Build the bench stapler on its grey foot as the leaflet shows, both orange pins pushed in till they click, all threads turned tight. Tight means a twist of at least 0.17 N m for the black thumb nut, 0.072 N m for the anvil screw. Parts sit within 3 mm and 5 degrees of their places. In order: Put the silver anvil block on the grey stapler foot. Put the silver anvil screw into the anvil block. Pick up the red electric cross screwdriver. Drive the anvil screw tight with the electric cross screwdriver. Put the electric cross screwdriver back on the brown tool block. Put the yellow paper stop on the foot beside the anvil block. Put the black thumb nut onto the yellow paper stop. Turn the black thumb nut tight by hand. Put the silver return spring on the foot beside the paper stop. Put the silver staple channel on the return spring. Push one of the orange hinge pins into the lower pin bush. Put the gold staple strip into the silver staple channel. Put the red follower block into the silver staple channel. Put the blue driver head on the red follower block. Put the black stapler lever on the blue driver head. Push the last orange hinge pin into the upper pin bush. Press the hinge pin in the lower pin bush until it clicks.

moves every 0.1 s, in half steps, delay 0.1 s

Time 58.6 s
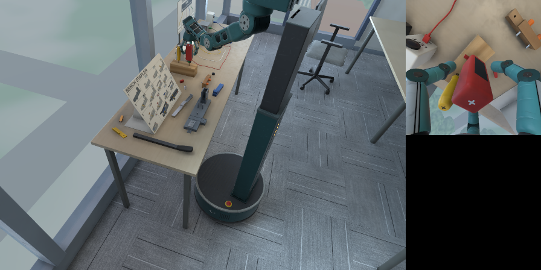C547 R487707652500600504491504400069t500458653i537521652m463521652e521653576

R494420490504488502500t500509500i493496501m507496500
R484416477508476507500t500513500i490494500m510494500
R471424466521468513500t500513500i489494500m510494500
R459438457535466521500t500513500i489494500m510494500
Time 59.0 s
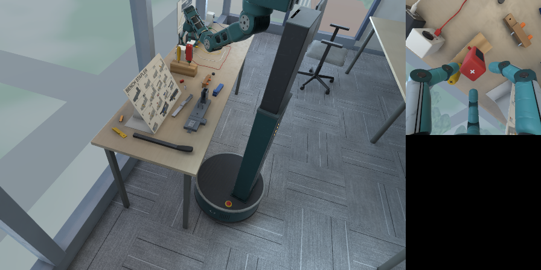C547 R485690650497600508500508400055t500465653i532518653m468518653e522655575

R458454450543470526500t500506500i489494500m510494500
R461464453545476527500t500506500i495497500m505497500
R468474461541482523500i495497500m505497500
R477482472532488519500t500504499i497498499m503498499
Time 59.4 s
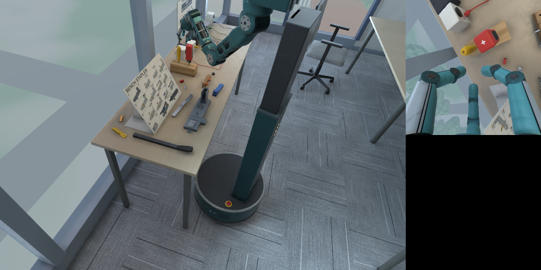C547 R476678641476590535518540410031t500476653i520512653m479512653e527669560

R487492485518494511500t500508497i491495496m509495496
Rt500501500i499499500m501499500
hold
hold
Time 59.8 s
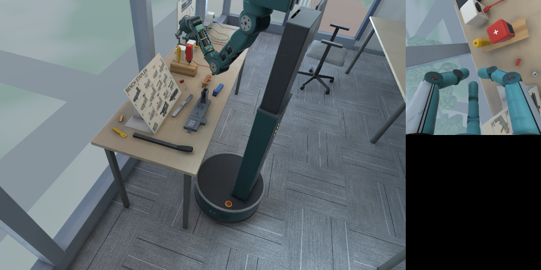C547 R473676637466582547519554418017t500483651i515508651m485508650e531674553

hold
hold
B502500503
B506500513
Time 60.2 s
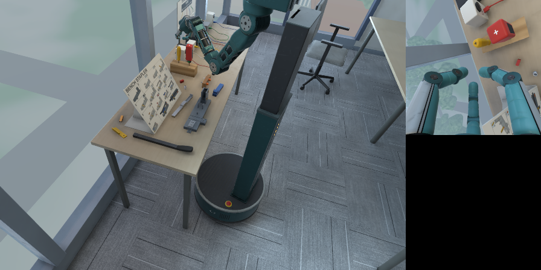C547 R473676637466582546519554418023t500480653i517510653m483510652e531674553

B512500528
R494502501 B518501542
B523501554
R492502497 B527502562
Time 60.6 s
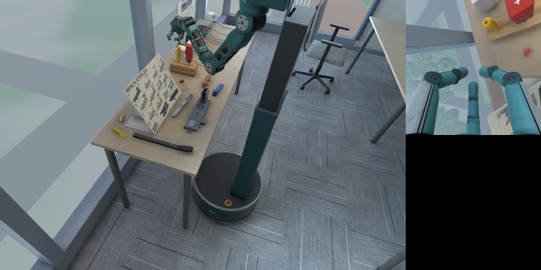C547 R456675629462582543526554420023t500480653i517510653m483510652e523674552

B531502570
B532502572
B532502572
B530502569
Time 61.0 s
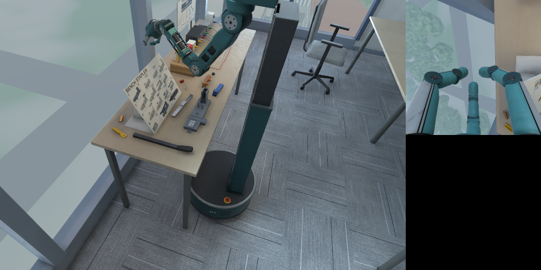C547 R420676607454582534543554428023t500480653i517510653m483510652e504674546

B528502564
B524502555
B519501543
R504498502 B514501530
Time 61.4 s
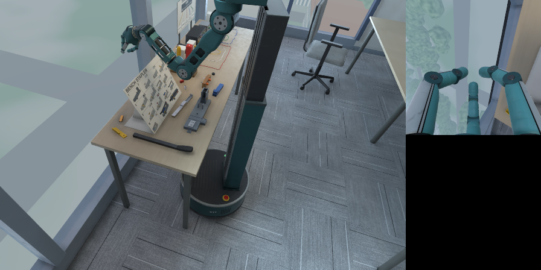C547 R394676581448582525556554437023t500480653i517510653m482510652e487674536

B508501517
R504498504
R504498504
R504498502
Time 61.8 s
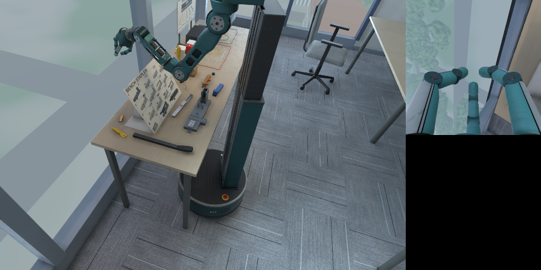C547 R389676575447582523558554439023t500480653i517510653m482510652e482674533

hold
hold
hold
hold
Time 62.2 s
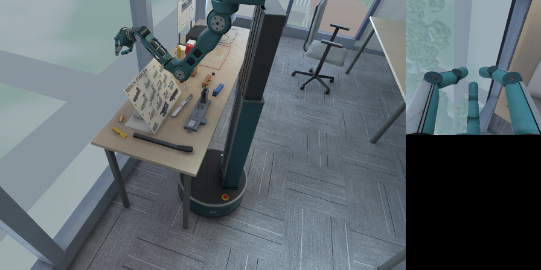C547 R389676575447582522558554439023t500480653i517510653m482510652e482674533

hold
R497506474502494504500 B500500500
R489516444502488506500
R482526420500486508500
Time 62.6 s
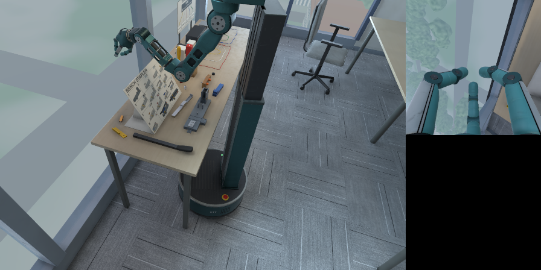C547 R389677571445581521559556441023t500480653i517510653m482510652e483675532

R478530406498484510500
R476534400494484510500
R474536401490486508500
R474538403490490504500
